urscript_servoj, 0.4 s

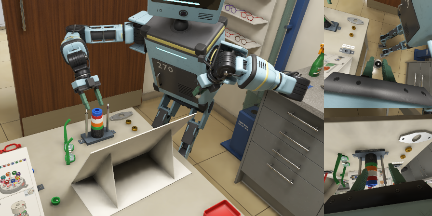R joints 107 51 -82 103 -77 56 -34, 535 -137 114, 15 62 -77, -98 18 -5, 59. L joints 138 75 -90 128 135 -85 126, 316 236 242, -20 -49 -85, -93 36 1, 23. Torso joints 420. Base. Camera 1400 677 888, -74 -41 -54, -55 83 12
servoj([1.8670, 0.8833, -1.4376, 1.8037, -1.3389, 0.9833, -0.5854]) # right
rq_move(119) # right
servoj([2.4138, 1.3104, -1.5735, 2.2367, 2.3573, -1.4886, 2.2015]) # left
rq_move(202) # left
set_torso([0.420])
set_base([0.000, 0.000, 0.0000])

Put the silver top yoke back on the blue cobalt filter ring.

servoj([1.9958, 0.7619, -1.5159, 1.9160, -1.3711, 1.2853, -0.9533]) # right
servoj([2.4163, 1.3098, -1.5718, 2.2373, 2.3584, -1.4898, 2.2039]) # left
rq_move(223) # left
